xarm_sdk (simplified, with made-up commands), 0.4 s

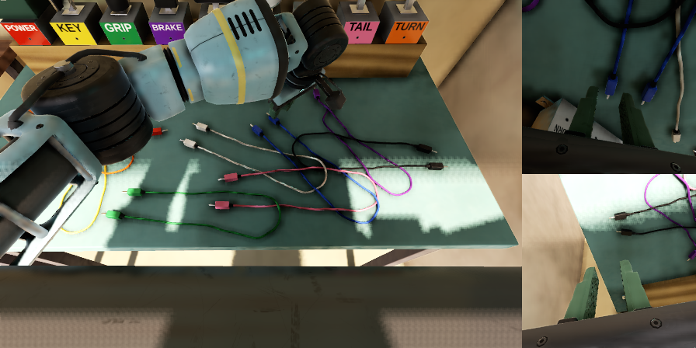R 437 -411 211, 31 0 -95, 1 100 0, 27. L 595 -42 51, 24 19 -95, -63 77 -1, 26. Base. Head 0 60. Camera 193 0 458, 50 0 -87, 0 -100 0
right.set_servo_cartesian([437.2, -411.0, 211.4, -179.9, 18.2, 179.7])
right.set_gripper_position(208)
left.set_servo_cartesian([595.4, -41.7, 50.7, -179.3, 17.8, -140.5])
left.set_gripper_position(204)
base.move(0.0, 0.0, 0.0)
head.move(0.1, 60.2)

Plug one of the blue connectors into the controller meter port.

right.set_servo_cartesian([437.2, -411.0, 211.0, -179.9, 18.2, 179.7])
left.set_servo_cartesian([598.0, -37.9, 32.3, -179.2, 17.9, -138.7])
base.move(0.0, -0.1, 0.0)
